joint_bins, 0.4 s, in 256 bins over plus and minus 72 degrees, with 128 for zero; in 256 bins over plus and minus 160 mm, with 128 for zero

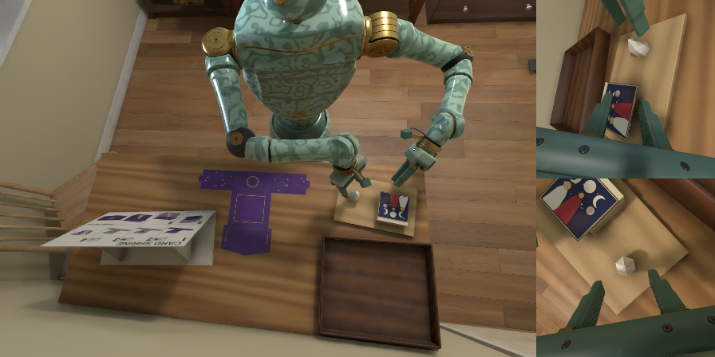R joints 90 -6 -83 81 -144 97 10, 488 158 78, 24 25 -94, 73 -69 0, 60. L joints -1 63 10 124 -110 58 -110, 475 300 89, 59 -57 -57, -61 14 -78, 36. Torso joints 269. Base. Camera 758 -12 996, -32 -11 -94, 0 99 -12

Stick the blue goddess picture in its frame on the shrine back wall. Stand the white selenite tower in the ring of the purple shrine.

124 123 122 114 132 115 127 138 128 108 119 119 133 107 102 82 128 128 128 128
